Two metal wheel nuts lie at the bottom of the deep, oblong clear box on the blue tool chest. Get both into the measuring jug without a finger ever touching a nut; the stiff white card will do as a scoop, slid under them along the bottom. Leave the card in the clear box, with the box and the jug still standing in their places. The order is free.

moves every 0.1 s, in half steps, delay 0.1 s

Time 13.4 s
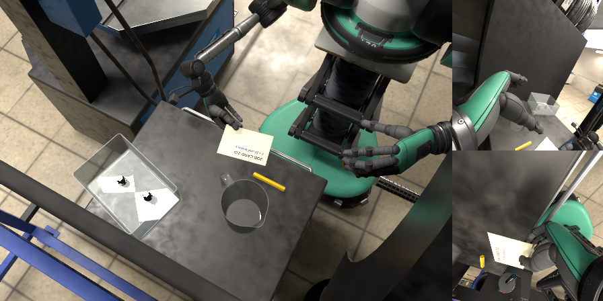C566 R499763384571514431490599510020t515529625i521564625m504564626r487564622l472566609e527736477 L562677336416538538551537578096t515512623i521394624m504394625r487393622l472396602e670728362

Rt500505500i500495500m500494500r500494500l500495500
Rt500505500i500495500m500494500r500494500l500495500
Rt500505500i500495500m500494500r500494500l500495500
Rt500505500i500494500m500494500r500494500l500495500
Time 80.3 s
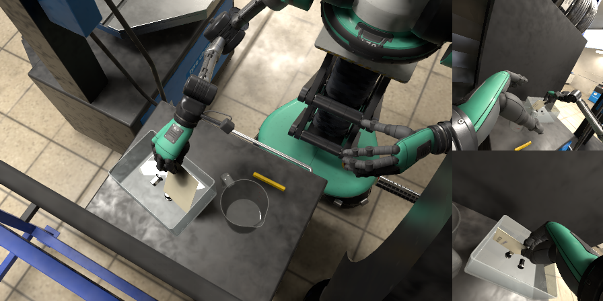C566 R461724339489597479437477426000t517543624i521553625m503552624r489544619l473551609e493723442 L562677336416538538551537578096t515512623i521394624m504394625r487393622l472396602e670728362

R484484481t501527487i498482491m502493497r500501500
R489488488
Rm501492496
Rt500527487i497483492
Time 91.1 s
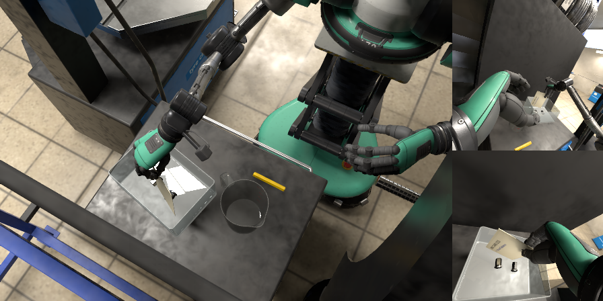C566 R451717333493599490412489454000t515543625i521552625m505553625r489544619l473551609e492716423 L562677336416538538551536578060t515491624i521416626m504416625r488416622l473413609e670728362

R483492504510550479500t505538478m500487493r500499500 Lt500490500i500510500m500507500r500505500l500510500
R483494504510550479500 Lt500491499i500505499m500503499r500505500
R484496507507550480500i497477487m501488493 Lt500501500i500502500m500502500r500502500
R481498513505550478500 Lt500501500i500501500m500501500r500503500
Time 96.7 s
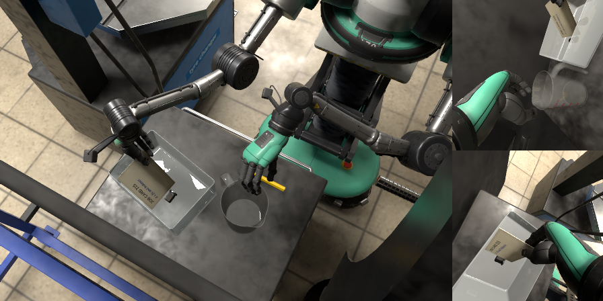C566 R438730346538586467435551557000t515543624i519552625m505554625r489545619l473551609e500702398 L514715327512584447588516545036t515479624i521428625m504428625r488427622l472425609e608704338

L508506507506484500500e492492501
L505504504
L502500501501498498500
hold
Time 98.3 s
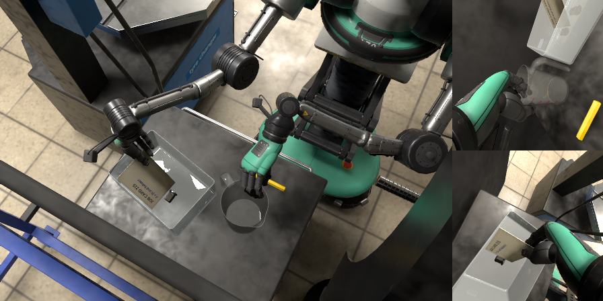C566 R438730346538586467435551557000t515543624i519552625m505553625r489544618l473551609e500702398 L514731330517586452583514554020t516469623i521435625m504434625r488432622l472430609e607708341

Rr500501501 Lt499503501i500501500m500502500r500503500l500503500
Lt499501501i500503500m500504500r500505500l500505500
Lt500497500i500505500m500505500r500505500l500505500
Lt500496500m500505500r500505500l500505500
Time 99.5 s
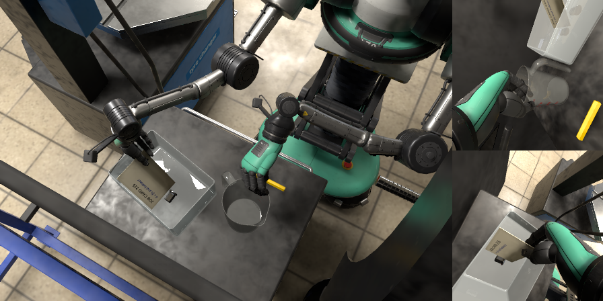C566 R438730346538586467435551557000t515543624i519552625m505553625r489544618l473551609e500702398 L514731330517586452583514554003t515462624i521440625m504448626r487448622l472447609e607708341

Lt501486494i500509497m500504497r500503499l500501500
Lt503471485i499517493m501509494r501505498
Lt505462477i499522490m501513492r501507497
Lt505464478i499519491
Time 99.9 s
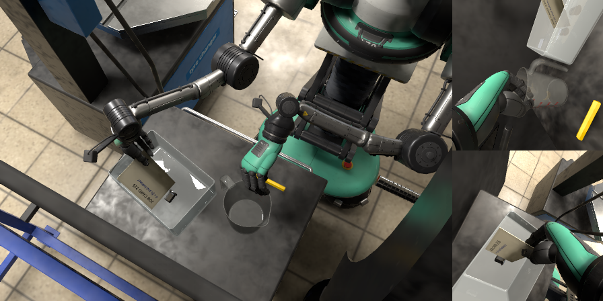C566 R438730346538586467435551557000t515543624i519552625m505553625r489544618l473551609e500702398 L514731330517586452583514554000t516458623i521444624m505448625r488449622l472447609e607708341

Rr500501501 Li500519491m500513493l500501500
Lt504466479
hold
hold
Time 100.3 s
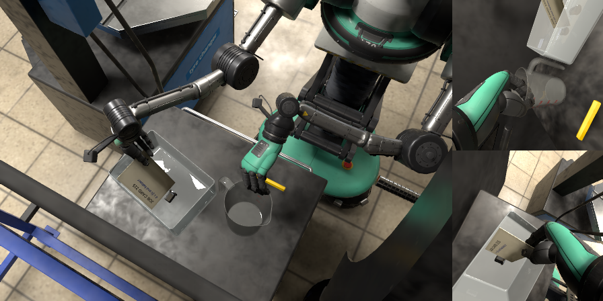C566 R438730346538586467435551557000t515543624i519552625m505553625r488545619l473551609e500702398 L514731330517586452583514554000t519458623i523445624m507449625r488451621l472448609e607708341

hold
L500498494500504500500
L499498486500508497500
L498496472501514493500t500465479i496518492
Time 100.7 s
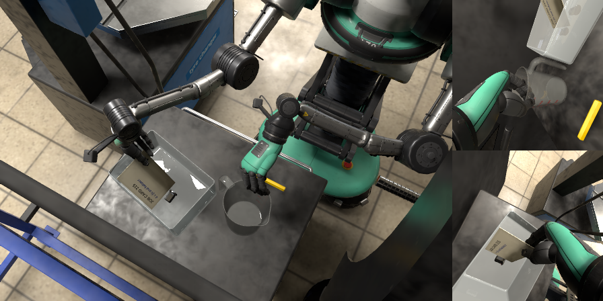C566 R438730346538586467435551557000t515543624i519552625m505553625r489545619l473551609e500702398 L514731329517586451584513552000t519458623i523445624m507449625r488450621l472448609e608708341

Rr500499499 L495494459502520489500
L494494455500526487500e514476478
R500500500 L491492455499528486500t497464478i492515493r501507497e512474476
L490492457495530485500e508474481
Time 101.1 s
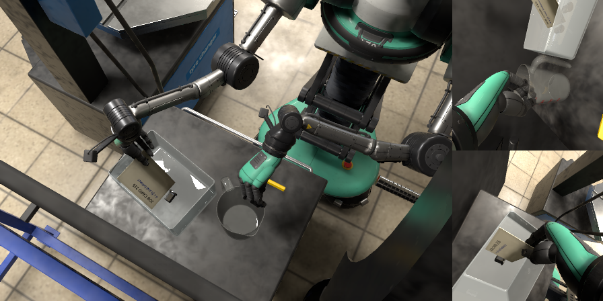C566 R438730346538586467435551557000t515543624i519552625m505553625r488544618l473551609e500702399 L513730321517584449592505539000t522459623i528447624m507449625r487449622l472448609e610705338

L489492461492530485500
L485488466490530484500t497465479i495518491m498513492
L482490469492528482500
L479490472490528481500
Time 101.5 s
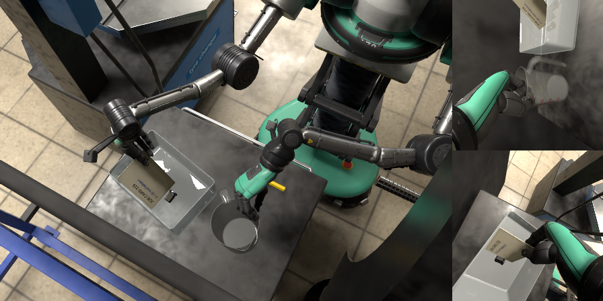C566 R438730346538586467435551557000t515543624i519552625m505553625r488544618l473551609e500702398 L510728312515579441598495518000t519457622i519445624m504449625r488453620l472448609e610699335

Rt507527487r500501501 L478490473491528479500t498467480i502520490r501501499
L478492476491526479500
L477492478491524477500
L475492486491524477500
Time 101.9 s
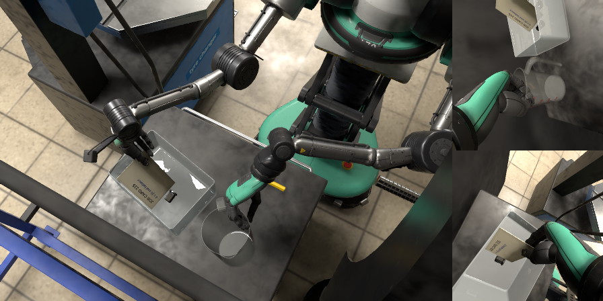C566 R438730346538586467435551557000t515543624i519552625m505553625r488545619l473551609e500702399 L505727306515573433598480500000t519457622i520444624m503450624r488453620l472448609e606694334

L475494495492524475500
L473498503491522474500t496467480e460464516
L472500511488518474500e453456521
L470504516488514474500e446458532
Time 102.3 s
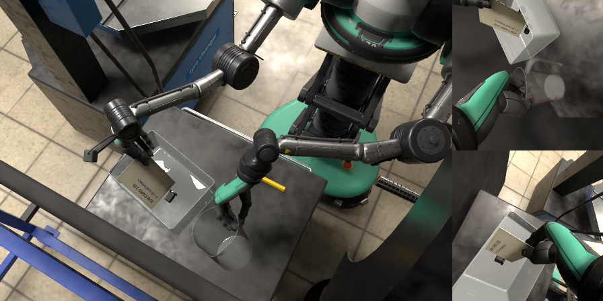C566 R439730346538586467435551557000t515543624i519552625m505553625r488545619l473551609e500702398 L500725305517565426591461487000t519457623i521444624m503450624r488453620l472448609e598687338

Ri500483492r500499499 L470506519487508475500e444466544
L476508516489504482500t495467479r500501500e452482541
Ri499484492m500490494r500501501 L485508511492502488500e470492529
Ri496490495
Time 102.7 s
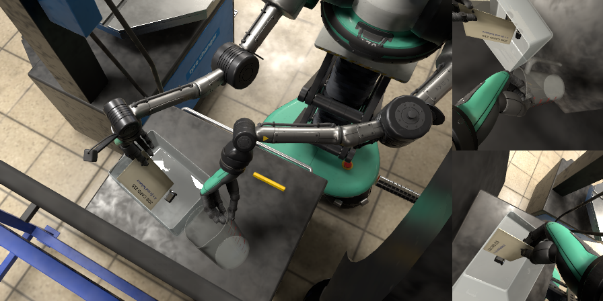C566 R438730346538586467435551557000t517543625i524552625m504553625r488544619l473551609e500702399 L494725309522554419583446486000t518457623i521445624m503451624r488453620l472448609e586680347

Ri496488495 L500506500
Ri499482492m501492496
hold
Rt505526488i500479490m500493497 Lt494466480
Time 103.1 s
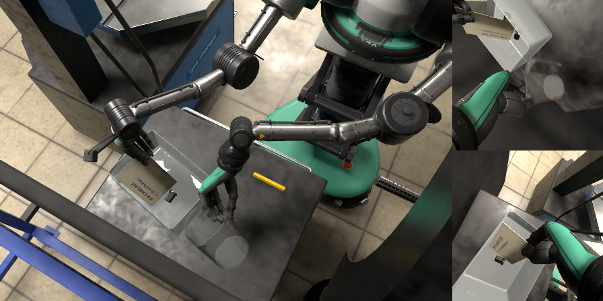C566 R439730346538586467435551557000t516544624i518554626m504552624r488545620l473551609e500702399 L494725309522553418582445486000t518457622i521445624m503451624r488453620l472448609e585679347

R500500500503500500500i502477489m500493497 L501504498
R500502500507500501500
R501504498509500502500t502526488i499480491m501495497 L501502498
R503510497509502502500i498483492m501494497 L501500498500500497500t493466479m503512492r500500501
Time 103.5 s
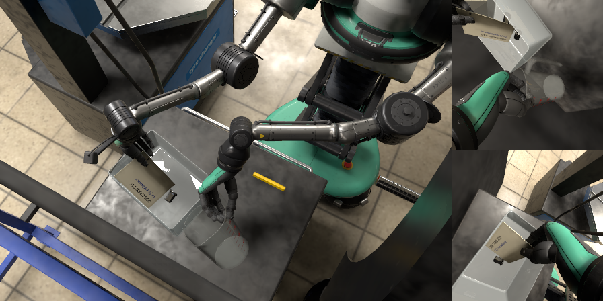C566 R439730346538587469435549558000t518543625i522553626m504552625r488545620l473551609e500701398 L494725309522553418582445486000t518458623i521445624m503451624r488453620l472448609e585679347

R508516494504502498500 L500500500498500496500
R511520491497500492500i496486493m501492496 L497502503495500496500
R513520490489500488500t500527487i494490496 L497502503495498496500
R513518490486500485500i495488495m500491495 L497502503497498495500m503513492r500501500
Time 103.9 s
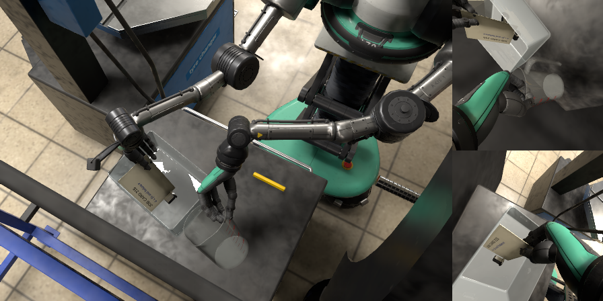C566 R440733345540586470437550559000t519544625i523554626m504553625r488545620l473551609e501701398 L494725309523551417581443487000t518457623i521445624m502451624r488453620l472448609e584679348

R512520489487500484500t500525488i498482492 L499502502497500495500
R513522488489500482500i497480491l500499500 L497502503497500495500
R512522489486500483500t499524488i495483492m501493496 L500502500495500496500m501512493r500499500
R511520491486500483500t498527487i492491496
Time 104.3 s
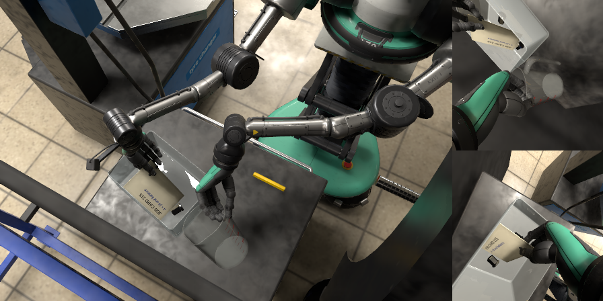C566 R443737342550578462444563554000t520543625i528552625m503553625r488545620l473550609e500701398 L493725310526548416579440489000t518457623i521445624m505450624r488454620l472448609e582679351

R509520492486500483500i494488495
R509518492487500484500t499525488i496482492m502492496
R507516495492500488500t499523489i497479491 L500502500
R504508495494500492500
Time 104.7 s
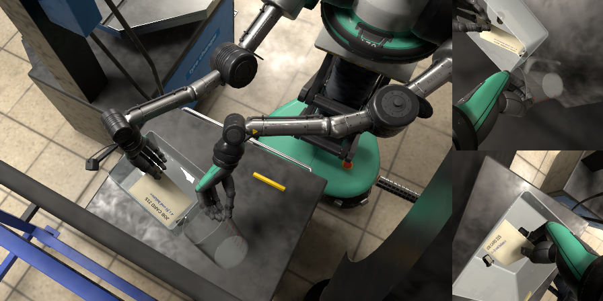C566 R445741340559567455452574547000t518545624i523555626m503553625r488545620l473550609e500701399 L493725310526547416579439490000t518457623i521445624m503450624r488453620l472448609e581679352

Lm502513492
Ri499478490m501491496
R500500500
hold
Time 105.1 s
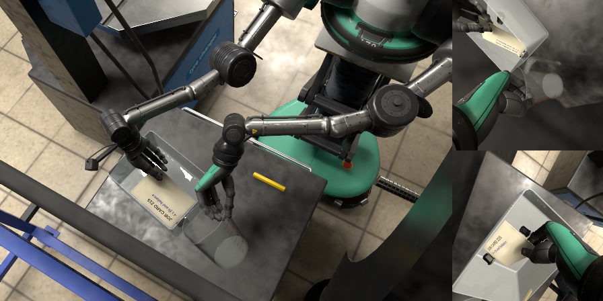C566 R446742340560565453453576545000t517545624i520555626m504553625r488545620l473550609e499701399 L493725310526547416579439490000t518457623i521445624m503450624r488453620l472448609e581679352

hold
R500500500500500503500
R500500500499498504500
R503500500498494509500
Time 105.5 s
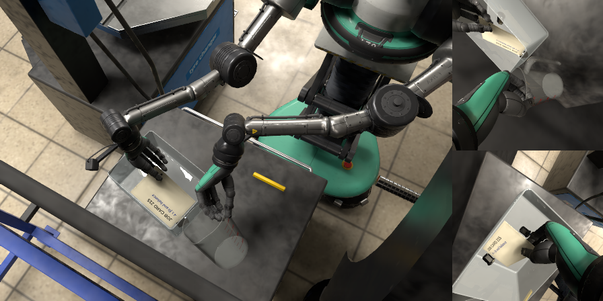C566 R446742340559566454452575545000t517544624i521554626m504553625r488545620l473550609e499701399 L493725310526547416579439490000t518457623i521445624m503450624r488453620l472448609e581679352

R504502498498492511500
R503502497497490513500
R503502497495490515500t499524488i499479490m500491495 Lm502514491
R501500498495490515500
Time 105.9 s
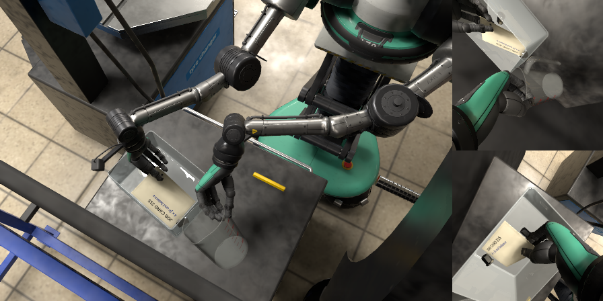C566 R446742339557570456444572541000t517544624i521554626m504553625r488545620l473550609e502705399 L493725310526547416579439490000t518457623i521445624m503450624r488453620l472448609e581679352

R504502498495490515500
R505502497497492510500m501492496 Lm501512492
R507502495498494506500
R507504495
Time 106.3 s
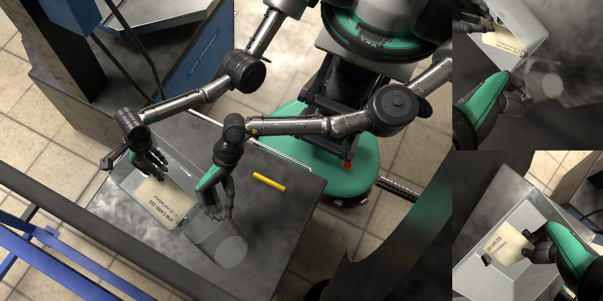C566 R447743339553573457435567535000t516544624i520554626m503553625r488545620l473550609e506710400 L493725310526547416579439490000t518457623i521445624m503450624r488453620l472448609e581679352

R508504494 Lm502514491
R509504492498500499500
R509504492
R509502492 Lm501512493r500499501
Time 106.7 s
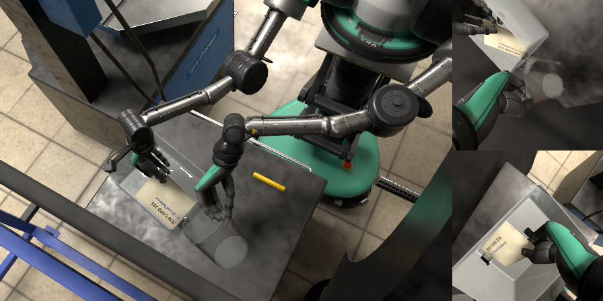C566 R448743338553573457434567534000t516544624i520554626m503553625r488545620l473550609e507711400 L493725310526547416579439490000t518458623i521445624m505450624r488453620l472448609e581679352

R509500492
R509500492t499526487i499478488
R509502492t499524489i499479490 Lm503514491
R509502492
